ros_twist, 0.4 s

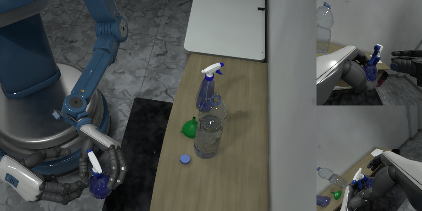R 685 -83 224, 5 89 -46, 99 -9 -7, 96, tips 21 8 177, 34 125 178, 9 125 178, -14 57 94, -30 55 85. L 716 -26 118, 72 -54 -44, -67 -71 -23, 66, tips 21 -22 177, 30 -107 178, 5 -110 178, -18 -105 172, -39 -106 155. Camera 1229 -154 1151, -51 35 -79, 57 82 0

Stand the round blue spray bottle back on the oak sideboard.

right_twist: {linear: {x: -0.085, y: -0.151, z: 0.079}, angular: {x: 0.00, y: 0.00, z: 0.00}}
right_gripper: {position: 0.100}
right_thumb: {thumb_x: 0.000, thumb_y: 0.000, thumb_z: 0.000}
right_index: {index_x: 0.000, index_y: 0.000, index_z: 0.000}
right_middle: {middle_x: 0.000, middle_y: 0.000, middle_z: 0.000}
right_ring: {ring_x: 0.000, ring_y: 0.000, ring_z: 0.000}
right_little: {little_x: 0.000, little_y: 0.000, little_z: 0.000}
left_twist: {linear: {x: -0.095, y: 0.093, z: 0.000}, angular: {x: 0.00, y: 0.01, z: 0.16}}
left_gripper: {position: 0.050}
left_thumb: {thumb_x: 0.000, thumb_y: 0.000, thumb_z: 0.000}
left_index: {index_x: 0.000, index_y: 0.000, index_z: 0.000}
left_middle: {middle_x: 0.000, middle_y: 0.000, middle_z: 0.000}
left_ring: {ring_x: 0.000, ring_y: 0.000, ring_z: 0.000}
left_little: {little_x: 0.000, little_y: 0.000, little_z: 0.000}
